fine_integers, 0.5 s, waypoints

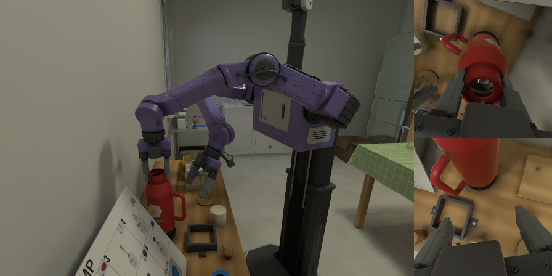R 501 86 151, 53 10 -85, 17 -98 0, 94. L 633 110 231, 0 0 -100, 99 -14 0, 53. Base. Camera 694 763 564, -32 -90 -31, -94 34 -1
50088,8575,15059,-29575,-2560,-8561,9398,63266,10961,23080,23670,20648,-48,5295,0,0,0

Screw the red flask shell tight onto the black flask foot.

50124,8575,15022,-29581,-2564,-8557,9398,63334,10948,21444,23680,20674,38,4318,6,0,-1
